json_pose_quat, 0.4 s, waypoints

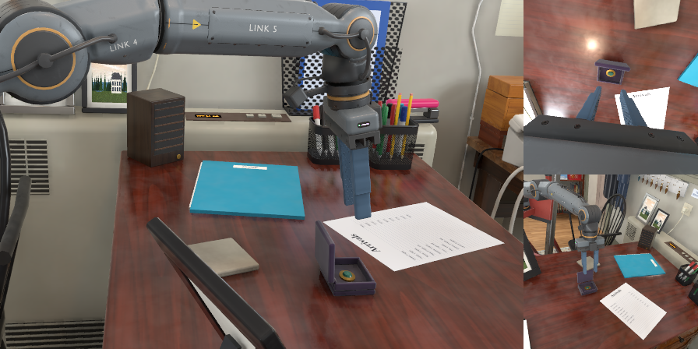R 479 769 910, 14 14 -98, -71 70 -1, 45. Camera 874 -99 1300, -52 78 -35, 82 57 7
{"arm": {"position": [0.479, 0.769, 0.910], "rotation": [0.092, -0.385, 0.918, 0.036], "gripper": 0.045}}

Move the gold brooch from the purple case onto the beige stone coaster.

{"arm": {"position": [0.482, 0.766, 0.791], "rotation": [0.068, -0.378, 0.923, 0.025]}}
